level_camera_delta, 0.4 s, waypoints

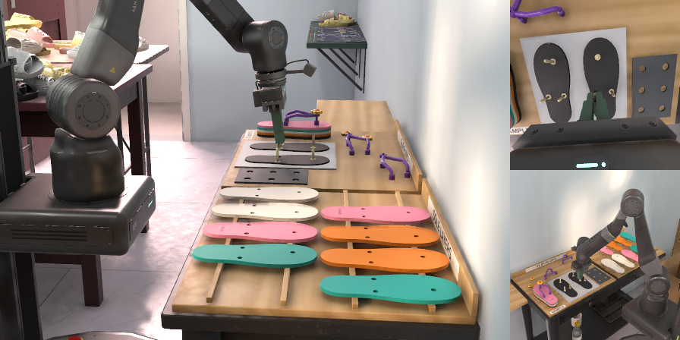R 54 393 1522, 14 99 -1, -10 0 -100, 4. Base. Camera 459, 0 30 96, 100 1 0

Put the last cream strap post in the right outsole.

R500516500500500500496 B500500500
